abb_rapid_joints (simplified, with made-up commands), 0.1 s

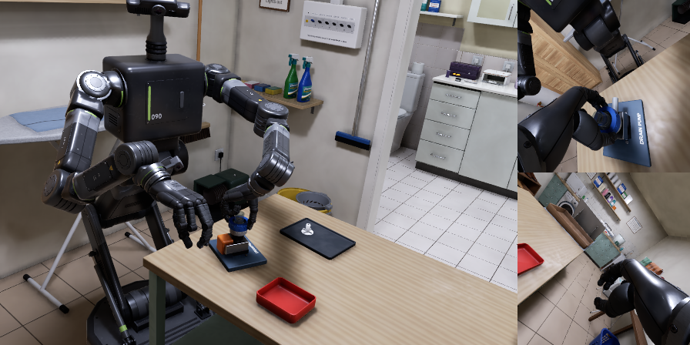R joints 45 31 -16 93 34 -64 -4, 647 -279 1025, 45 -4 -89, 85 31 42, 22, tips 15 28 124, 24 65 125, 6 65 125, -10 40 66, -21 39 60. L joints 83 -1 -89 43 115 -104 -120, 470 -7 908, 0 0 -100, 97 24 0, 49, tips 16 -14 124, 24 -77 125, 6 -79 125, -9 -40 63, -21 -39 56. Torso joints 308. Base. Camera 1329 -767 1541, -67 63 -39, 66 75 9
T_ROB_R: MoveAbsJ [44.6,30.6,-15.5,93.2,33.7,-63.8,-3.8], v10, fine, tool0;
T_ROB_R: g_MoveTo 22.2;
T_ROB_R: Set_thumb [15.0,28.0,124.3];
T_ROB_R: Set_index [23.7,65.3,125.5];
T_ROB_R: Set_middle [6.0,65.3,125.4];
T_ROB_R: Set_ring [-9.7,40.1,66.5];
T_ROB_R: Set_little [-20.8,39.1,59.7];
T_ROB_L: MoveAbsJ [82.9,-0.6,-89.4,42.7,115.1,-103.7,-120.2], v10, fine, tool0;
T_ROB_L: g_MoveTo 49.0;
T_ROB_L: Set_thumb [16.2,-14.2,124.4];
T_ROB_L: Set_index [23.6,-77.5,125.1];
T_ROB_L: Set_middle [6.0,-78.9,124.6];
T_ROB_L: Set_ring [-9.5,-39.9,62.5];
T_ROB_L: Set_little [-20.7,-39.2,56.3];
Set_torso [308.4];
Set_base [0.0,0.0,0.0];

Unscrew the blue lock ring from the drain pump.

T_ROB_R: MoveAbsJ [44.6,30.5,-15.6,93.2,33.6,-63.7,-3.8], v10, fine, tool0;
T_ROB_R: Set_thumb [15.2,27.9,124.3];
T_ROB_R: Set_index [23.9,65.4,124.7];
T_ROB_R: Set_middle [6.0,65.2,125.5];
T_ROB_R: Set_ring [-9.8,40.0,66.8];
T_ROB_R: Set_little [-20.5,39.1,59.7];
T_ROB_L: MoveAbsJ [81.6,9.7,-87.4,57.0,117.8,-88.1,-95.2], v600, fine, tool0;
T_ROB_L: g_MoveTo 34.1;
T_ROB_L: Set_thumb [17.2,-46.2,116.4];
T_ROB_L: Set_index [22.6,-62.5,122.1];
T_ROB_L: Set_middle [6.0,-63.9,120.6];
T_ROB_L: Set_ring [-9.5,-40.0,61.1];
T_ROB_L: Set_little [-20.2,-39.4,55.0];
Set_base [-0.1,0.0,0.0];
